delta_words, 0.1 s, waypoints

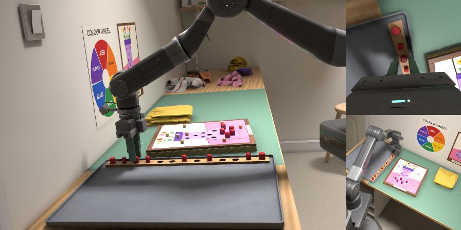R -154 384 1149, 0 100 0, 33 0 94, 27. Base. Camera 420, -2 23 97, 99 10 0

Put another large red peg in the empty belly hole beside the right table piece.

R down 6 tipaway 0 B500500500
